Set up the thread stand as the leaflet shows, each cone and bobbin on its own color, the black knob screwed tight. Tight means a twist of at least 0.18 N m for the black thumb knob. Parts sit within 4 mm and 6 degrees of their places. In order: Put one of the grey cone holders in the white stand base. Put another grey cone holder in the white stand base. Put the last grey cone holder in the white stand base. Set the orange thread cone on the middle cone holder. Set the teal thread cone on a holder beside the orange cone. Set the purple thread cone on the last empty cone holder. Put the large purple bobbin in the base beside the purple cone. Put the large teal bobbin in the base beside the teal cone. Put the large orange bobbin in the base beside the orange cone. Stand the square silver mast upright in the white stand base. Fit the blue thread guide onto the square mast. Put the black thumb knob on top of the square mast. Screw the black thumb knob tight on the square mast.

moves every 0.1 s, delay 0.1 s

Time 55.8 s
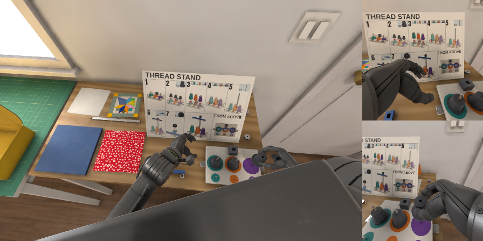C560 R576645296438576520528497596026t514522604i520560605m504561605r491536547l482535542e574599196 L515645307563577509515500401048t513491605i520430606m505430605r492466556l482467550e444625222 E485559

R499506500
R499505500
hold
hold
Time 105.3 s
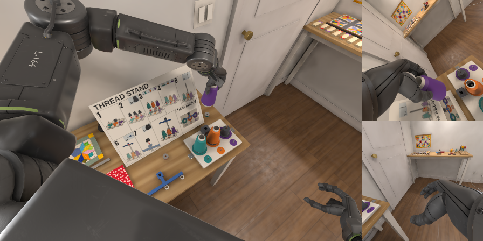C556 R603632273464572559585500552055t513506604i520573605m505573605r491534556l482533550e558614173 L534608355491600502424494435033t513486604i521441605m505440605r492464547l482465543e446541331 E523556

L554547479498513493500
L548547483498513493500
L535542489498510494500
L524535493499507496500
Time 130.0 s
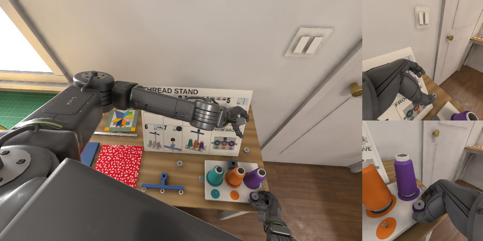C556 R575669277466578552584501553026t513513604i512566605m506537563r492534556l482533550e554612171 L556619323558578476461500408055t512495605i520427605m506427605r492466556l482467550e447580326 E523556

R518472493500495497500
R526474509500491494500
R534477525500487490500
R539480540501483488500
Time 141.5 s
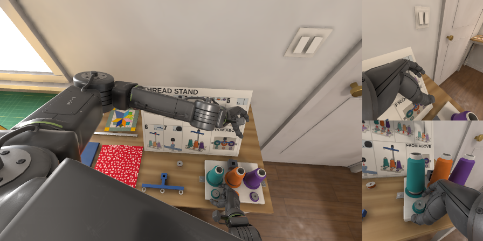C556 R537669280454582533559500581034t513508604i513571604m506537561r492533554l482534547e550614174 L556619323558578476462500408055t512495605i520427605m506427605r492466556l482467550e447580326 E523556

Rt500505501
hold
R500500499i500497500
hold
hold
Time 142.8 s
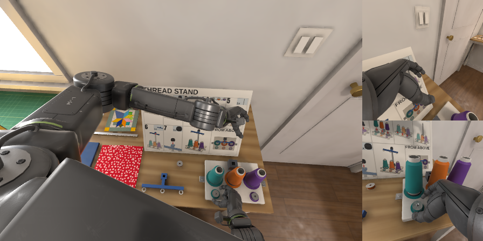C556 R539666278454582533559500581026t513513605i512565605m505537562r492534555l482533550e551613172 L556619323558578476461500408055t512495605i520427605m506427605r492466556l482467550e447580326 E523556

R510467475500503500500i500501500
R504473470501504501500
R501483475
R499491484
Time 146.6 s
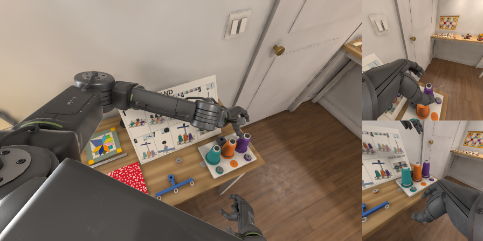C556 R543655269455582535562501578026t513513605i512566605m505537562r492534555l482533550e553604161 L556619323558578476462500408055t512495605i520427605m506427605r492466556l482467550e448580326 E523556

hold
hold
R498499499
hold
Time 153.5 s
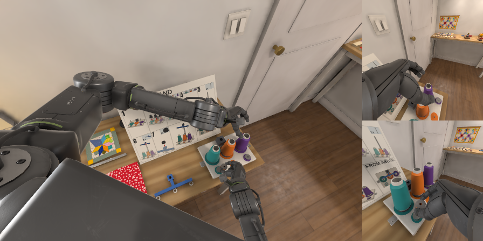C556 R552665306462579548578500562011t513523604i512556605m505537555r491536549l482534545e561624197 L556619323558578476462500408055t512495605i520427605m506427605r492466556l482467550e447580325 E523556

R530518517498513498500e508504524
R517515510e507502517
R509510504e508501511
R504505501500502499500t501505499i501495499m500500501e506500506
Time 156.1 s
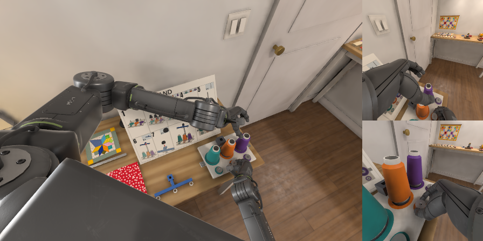C556 R562678312471581552587500550011t513523604i513556605m505536557r491535550l482534545e564625205 L556619323558578476462500408055t512495605i520427605m506427605r492466556l482467550e447580325 E523556

hold
Rt500504499i500496499
Rt500501500i500499500
Rt500499500i500501500
Rt500499500i500502500
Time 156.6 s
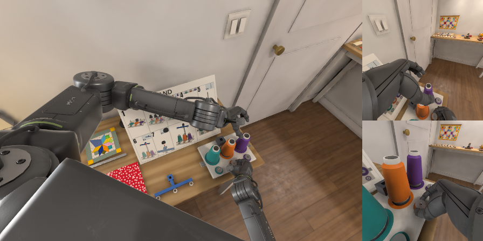C556 R562678312471580552587500550012t513522604i513556606m505536557r491535550l482534545e565625205 L556619323558578476462500408055t512495605i520427605m506427605r492466556l482467550e447580325 E523556

Rt500498500i500502500
Rt500497500i500503500
Rt500494500i500507500m500500501r500500501l500500501
Rt499490500i500510500m500500503r500499502
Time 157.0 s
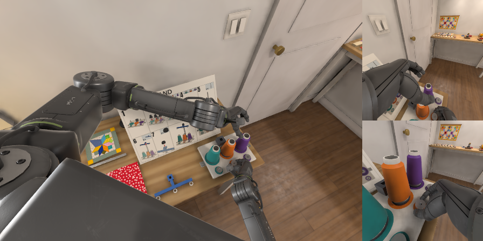C556 R562678312471581552587500550015t514520604i513559605m505537557r491535550l482534545e565625205 L556619323558578476462500408055t512495605i520427605m506427605r492466556l482467550e447580325 E523556

Rt499490500i500510500m500500504r500499503l500500502
Rt498491500m500500504r500499503l500500502
Ri499501500m500500503
Ri499498500r500500502l500500501
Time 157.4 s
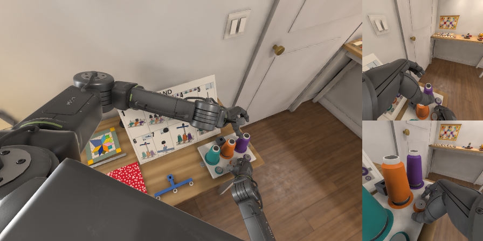C556 R562678312471580551587500550030t513510604i513569605m505536562r492534554l482534548e565625205 L556619323558578476461500408055t512495605i520427605m506427605r492466556l482467550e447580325 E523556

Ri500497500l500500501
Rt499501500l501499502
Rt500505500i501497500
Rt500509499i501494499m500500498r500500498l501500499
Rt500509499i500494499m500500497l500500498
Rt499501500i499501500m500500501r500500501l500500501
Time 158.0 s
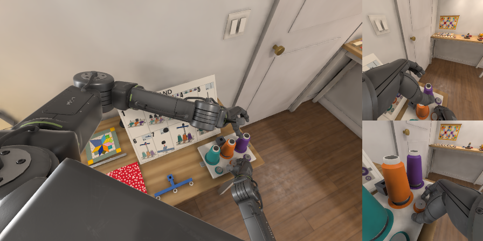C556 R562678312470581551587500550026t513512604i513564605m505536562r492534555l482533549e565625205 L556619323558578476461500408055t512495605i520427605m506427605r492466556l482467550e447580325 E523556

Rm500500502l500500501 Le498519490
Rt499496501r500500502 Le497537479
Rt499496500i500503500l500500501 L500500498e497554468
Le500560460
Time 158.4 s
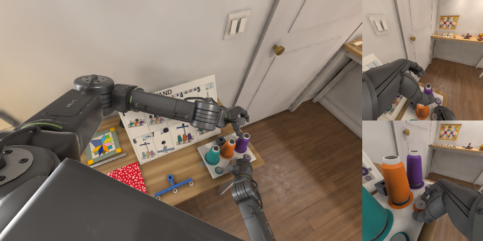C556 R562678312471581551587500550024t513514604i512565605m505536562r492534555l482533549e565625205 L556619322558578476461500408055t512495605i520427605m506427605r492466556l482467550e446588321 E523556

Rt498497500 L499500499e505561453
L499500500e511560447
Le517557442
Ri500499500 Le524554437
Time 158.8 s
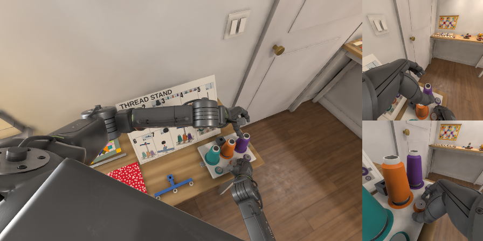C556 R562678312471581551587500550027t513512604i513566605m505536562r492534556l482533550e565625205 L556618322558578475461500408055t512495605i520427605m506427605r492466556l482467550e448602311 E523556

Le531549433
Le537541430
Rt498499500 Le532529444
hold
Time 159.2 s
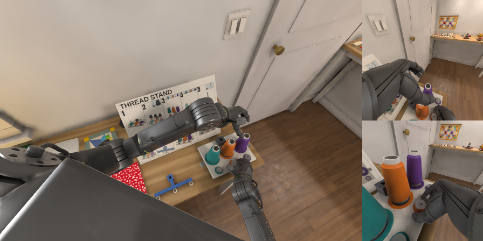C556 R562678313470581551587500550026t513512604i513566605m505536562r492534556l482533550e565625205 L556618323558578475461500408055t512495605i520427605m506427605r492466556l482467550e458619287 E523556

L499501499
Rt498500500
hold
hold
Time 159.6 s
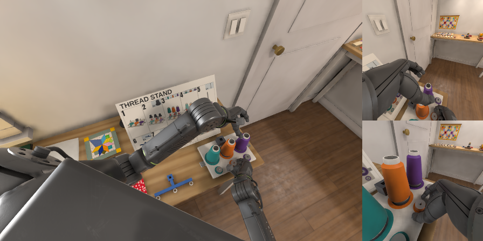C556 R562678313470580551587500550027t513512604i513565605m505536562r492534556l482533550e565625206 L556619323558578476461500408055t512495605i520427605m506427605r492466556l482467550e461621284 E523556

R502491494t498501500 L487498503497500497500t500499500i500502500m500502500e483497508
R506481488 L473497507493500495500t500493500i500508500m500507500e467495510
R510467481501501500500 L454496512488499491500t500488500i500512500m500512500e450494508
R512458479t501500500 L440496514485499489500t500489500i500512500m500512500
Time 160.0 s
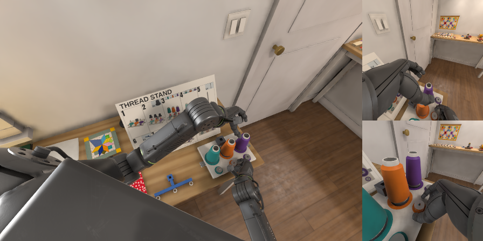C556 R563676311471581551587500550026t511513604i513565605m505536562r492534556l482533550e565625204 L553619323559576474462498408051t513493605i520429605m505429605r492466556l482467550e457621285 E523556

R513453482502501500500 L431496514483498488500t500491500i500505500m500505500
R512455488502501501500 L426496514482498488500t500497500i500504500m500504500
R508467494t501500500 L424496512482498489500t500497500
R505480498 L423497511483497490500t500496499i500504500m500503500r500500499
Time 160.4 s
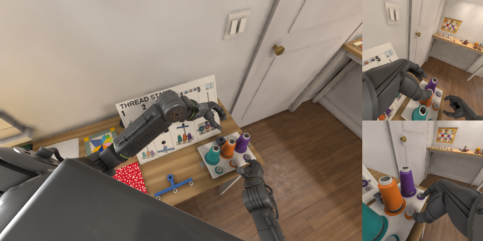C556 R567663306471580553587499549026t512513604i513565605m505536562r492534556l482533550e571622197 L535617327568564464462488408030t513482605i520440605m505439605r492466556l482467550e439619284 E523556

L423499507484497491500t500498500i500501500m500501500r499500500
L423500502486496493500e443478471
L423503494489495497500e447477464
L425505487492494502500
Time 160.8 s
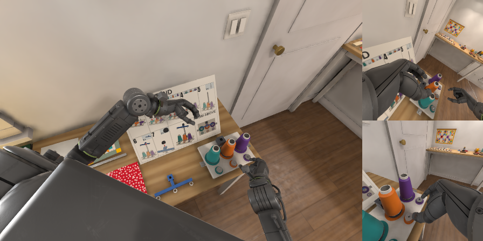C556 R568658306471579553587500549026t513513604i513565605m505536562r492534556l482533550e573621196 L512617330575550456463475410025t513480604i520442605m505442605r491466555l482467550e420613277 E523556

L427510481496494507500r501500500
L429515478499493511500
L430521478501492515500
L431525479503492517500
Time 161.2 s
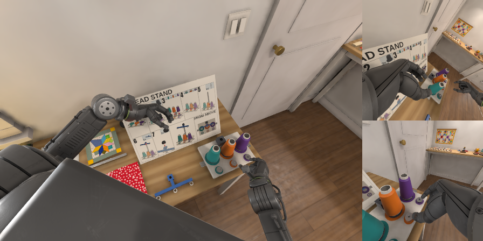C556 R568658306471579553587500549026t513513604i513565605m505536562r492534556l482533550e573622196 L490619326576550458471469410025t513480605i520442605m505441605r492466556l482467550e405605264 E523556

L432528480504491519500e483478446
L433530481504491520500e493485446
L434532482505491522500e499487447
L434534483505491522500
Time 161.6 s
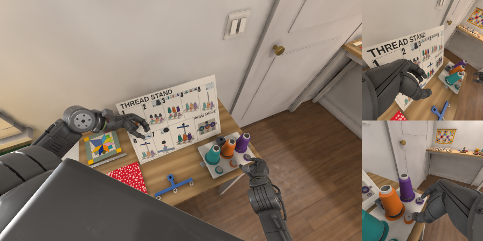C556 R568658306471579554587500549026t513513604i513565605m505536562r492534556l482533550e573622196 L469627321570564467485468406026t513480605i520442605m505441605r492466556l482467550e399598248 E523556

L434536483505490523500
L434537484505490523500
L435537484506490524500
L435538485506490524500e515497462
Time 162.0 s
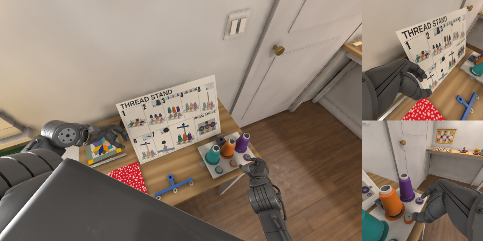C556 R568658306471579554587500549026t513513604i513565605m505536562r492534556l482533550e573622196 L447639316555581479503472404026t513480605i520442605m505441605r492466556l482467550e400593231 E523556

L435538485506489524500e521503465
L436539485506489524500e531513466
L436539485505489524500e533515471
L437540485505489524500
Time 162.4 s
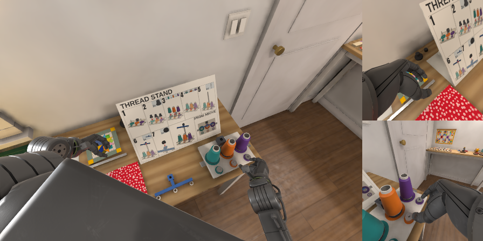C556 R568658306471579554587500549026t513513604i513565605m505536562r492534556l482533550e573622196 L429649313539591488517480403026t513480605i520442605m505441605r492466556l482467550e404593223 E523556

L438540485505489524500
L441539485505490523500
L449535487504491520500
L458529489503492517500
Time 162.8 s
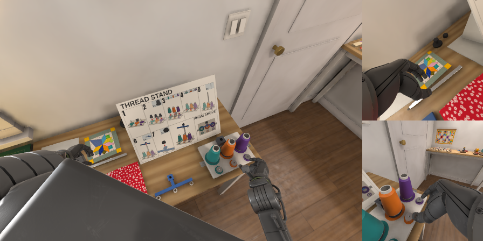C556 R568658306471579554587500549026t513513604i513565605m505536562r492534556l482533550e573622196 L407662310515599498533493406026t513480605i520442605m505441605r492466556l482467550e414599216 E523556

L471521492502494512500
L483513494
L492508497
L496504498500499502500
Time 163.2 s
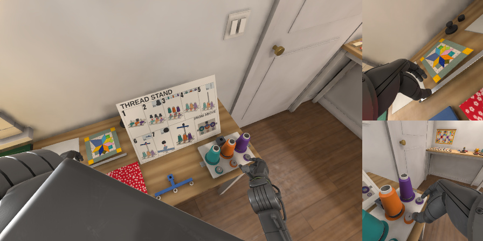C556 R568658306471579554587500549026t513513604i513565605m505536562r492534556l482533550e573622196 L398668308503600500538499408026t513480605i520442605m505441605r492466556l482467550e417601216 E523556

hold
L500501499
L501500499500500501500
hold
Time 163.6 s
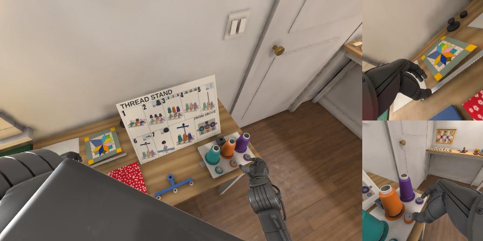C556 R568658306471579554587500549026t513513604i513565605m505536562r492534556l482533550e573622196 L397669307502600500539500408026t513480605i520442605m505441605r492466556l482467550e418602216 E523556

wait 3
L500500500
R501500500
R502500500
hold
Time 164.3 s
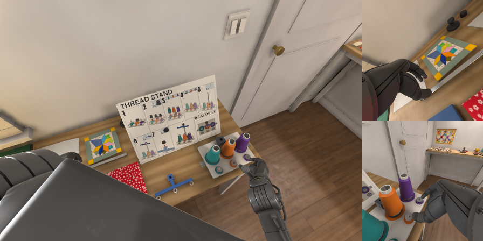C556 R568658306471579554587500549026t513513604i513565605m505536562r492534556l482533550e573622196 L397669307501600500539500408026t513480605i520442605m505441605r492466556l482467550e418602216 E523556

hold
hold
hold
R500500500 L501510500
L501521499
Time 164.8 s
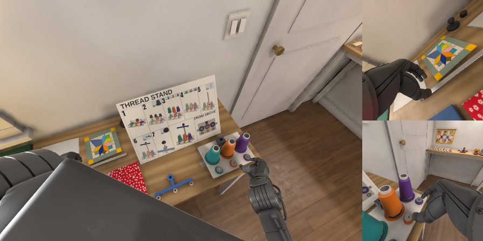C556 R569658306471579554587500549026t513513604i513565605m505536562r492534556l482533550e573622196 L397669307501600500539500408026t513480605i520442605m505441605r492466556l482467550e418602216 E523556

L501529499
L500531499t500498500i500502500m500502500
L500526500t500495499
L501519500t500498500
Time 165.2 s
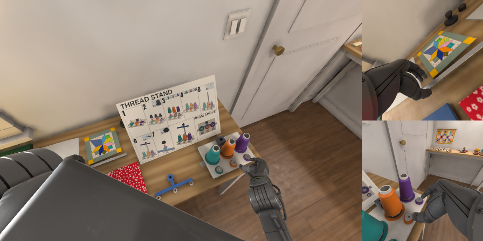C556 R569658306471579554587500549026t513513604i513565605m505536562r492534556l482533550e573622196 L397678307501600500539500408024t513479605i520442605m505442605r492466556l482467550e420604218 E523556

L500511500t500495499i500502500m500502500
Lt500501500i500501500m500501500
hold
Lt500499500i500503500m500502500
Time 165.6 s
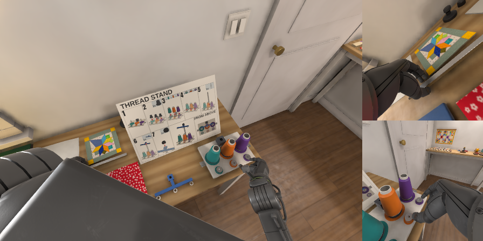C556 R569658306471579554587500549026t513513604i513565605m505536562r492534556l482533550e573622196 L397681307501600500539500408019t513476604i520444605m505444605r492466556l482467550e421606220 E523556

L501500499t500496500i500505500m500505500
Li500505500
Lt500496500i500505500m500505500
Lt500497500i500505500m500505500
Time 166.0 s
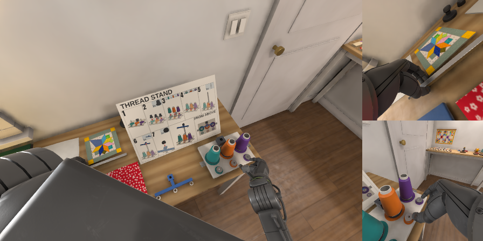C556 R569658306471579554587500549026t513513604i513565605m505536562r492534556l482533550e573622196 L397682307501600500539500408012t513473604i520449605m505449605r492466556l482467550e421606220 E523556

Lt500497500i500506500m500505500
Lt500501500i500502500m500501500
Lt501490497i499505498m499503498r500500499l500500499
Lt502479492i498509496m499507496r500500497l500500498
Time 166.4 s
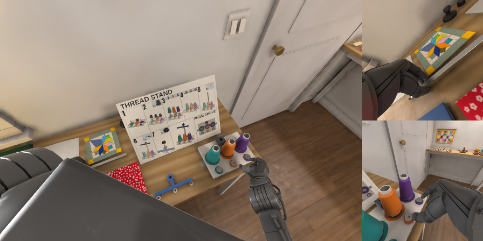C556 R569658306471579554587500549026t513513604i513565605m505536562r492534556l482533550e573622196 L397681307501600500539500408010t513474605i521452606m506451606r492466556l482467550e421606219 E523556

Lt503472488i497512494m499511494l501500498
Lt503474488l501500498
Li497514494m500512494r500500498l501499498
Lt503475489r499500498
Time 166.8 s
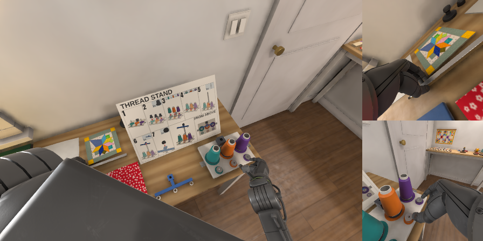C556 R569658306471579554587500549026t513513604i513565605m505536562r492534556l482533550e573622196 L397682307501600500539500408006t512471604i520452605m505452605r492466553l483467548e421606219 E523556

Lm499512494r499500498l500500498
Lr500500498l500500498
hold
Lt504475489r500499498l500500498
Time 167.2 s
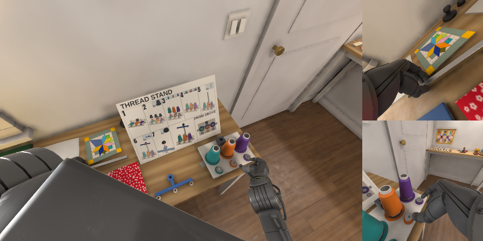C556 R569658306471579554587500549026t513513604i513565605m505536562r492534556l482533550e573622196 L397682307501600500539500408006t512471604i522453605m505452605r492466549l482467544e421606219 E523556

hold
hold
Lr500499498l500499499
L501500501
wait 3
L501493500
L500485499500499500500
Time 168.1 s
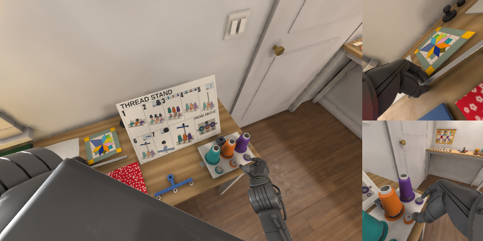C556 R569658306471579554587500549026t513513604i513565605m505536562r492534556l482533550e573622197 L397682307501600500539500408006t512471604i522453605m505452605r492465547l482466543e421606220 E523556

L498475498501497499500
L494469496504494499500
L487471491508490498500
L480477487513486498500
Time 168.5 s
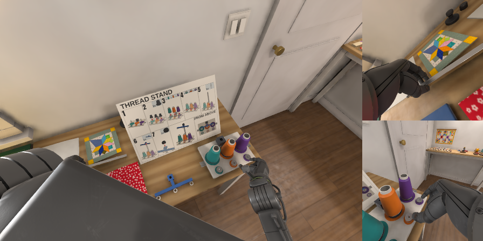C556 R569658306471579554587500549026t513513604i513565605m505536562r492534556l482533550e573622196 L397676307501600501541501409006t513471604i522452605m505452605r492465547l482466543e421605217 E523556

L475484484516483497500
L474489483517481497500
L480488485515479496500
L489484489512477495500e535511491
